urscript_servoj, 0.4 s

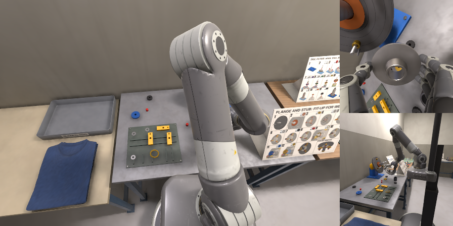R joints -28 42 -64 143 93 73 -1, 503 -126 988, 61 15 -77, -59 -56 -58, 122, tips 0 -74 176, 30 65 178, 0 72 178, -30 64 178. Torso joints 835. Base. Head 0 54. Camera 14 156 1695, 59 0 -81, 0 -100 0
servoj([-0.4824, 0.7292, -1.1190, 2.5007, 1.6207, 1.2750, -0.0141])
rq_move(51)
set_thumb([0.000, -0.074, 0.176])
set_index([0.030, 0.065, 0.178])
set_middle([0.000, 0.072, 0.178])
set_ring([-0.030, 0.064, 0.178])
set_torso([0.835])
set_base([0.000, 0.000, 0.0000])
set_head([-0.0010, 0.9401])

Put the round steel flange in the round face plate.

servoj([-0.2807, 0.6708, -1.1063, 2.5151, 1.5364, 1.4223, 0.0799])
rq_move(76)
set_thumb([0.000, -0.037, 0.175])
set_index([0.030, 0.045, 0.178])
set_middle([0.000, 0.051, 0.179])
set_ring([-0.030, 0.043, 0.178])
set_torso([0.837])
set_base([0.000, 0.000, -0.0002])
